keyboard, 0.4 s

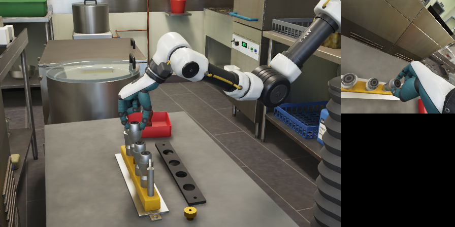R -94 387 988, 1 100 0, -100 1 6, 12, tips 15 27 125, 15 64 126, 6 45 63, -10 42 56, -22 41 51. Base. Camera 538, 0 34 94, 100 0 0

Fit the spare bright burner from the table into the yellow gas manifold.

> f2 x12
